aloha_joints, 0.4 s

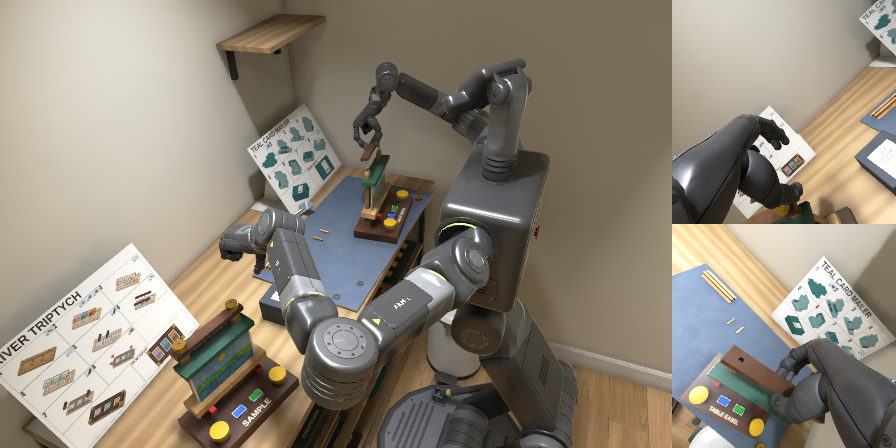R joints 66 64 -38 100 76 -100 18, 443 -378 1143, -26 -3 -96, 95 15 -26, 21, tips 14 30 124, 23 66 125, 6 66 125, -10 42 56, -22 42 51. L joints 134 75 -122 125 70 -52 46, 457 285 1176, 26 -5 -96, -94 20 -26, 55, tips 15 -12 124, 23 -82 125, 7 -82 125, -10 -40 66, -22 -39 60. Torso joints 372. Base. Camera -129 891 1860, 40 -70 -59, -89 -45 -7
[2.342, 1.318, -2.128, 2.174, 1.217, -0.912, 0.802, 0.57, 0.015, -0.012, 0.124, 0.023, -0.082, 0.125, 0.007, -0.082, 0.125, -0.010, -0.040, 0.066, -0.022, -0.039, 0.060, 1.149, 1.113, -0.659, 1.740, 1.333, -1.754, 0.315, 0.22, 0.014, 0.030, 0.124, 0.023, 0.066, 0.125, 0.006, 0.066, 0.125, -0.010, 0.042, 0.056, -0.022, 0.042, 0.051, 0.372, 0.000, 0.000, 0.000]

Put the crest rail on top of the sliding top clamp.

[2.342, 1.317, -2.128, 2.173, 1.217, -0.911, 0.803, 0.58, 0.015, -0.012, 0.124, 0.023, -0.082, 0.125, 0.007, -0.083, 0.125, -0.010, -0.040, 0.066, -0.021, -0.039, 0.060, 1.135, 1.113, -0.663, 1.741, 1.328, -1.743, 0.316, 0.07, 0.016, 0.047, 0.118, 0.022, 0.056, 0.122, 0.006, 0.058, 0.122, -0.011, 0.042, 0.057, -0.022, 0.042, 0.051, 0.372, 0.000, 0.000, 0.000]
